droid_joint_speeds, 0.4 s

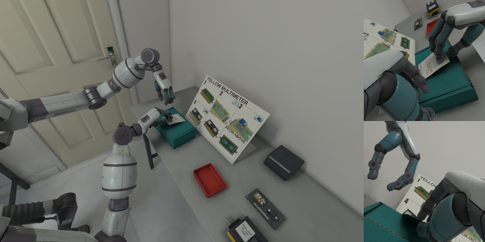R joints 70 15 -42 119 -21 -64 45, 809 57 914, 77 12 -63, 62 10 78, 3, tips 21 46 152, 30 69 154, 6 70 154. L joints 100 30 -29 79 79 -99 -38, 859 193 942, 0 0 -100, -30 95 0, 30, tips 21 -33 153, 30 -83 155, 6 -84 154. Torso joints 277. Base. Camera 567 -559 1516, 35 64 -68, 88 -47 1

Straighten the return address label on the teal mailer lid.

[-0.03, -0.04, -0.01, -0.01, -0.14, -0.02, 0.03, 0.97, 0.000, 0.000, 0.000, 0.000, 0.000, 0.000, 0.000, 0.000, 0.000, 0.05, -0.25, -0.12, -0.06, -0.16, 0.12, 0.15, 0.75, 0.000, 0.000, 0.000, 0.000, 0.000, 0.000, 0.000, 0.000, 0.000, 0.000, 0.000, 0.000, 0.000]
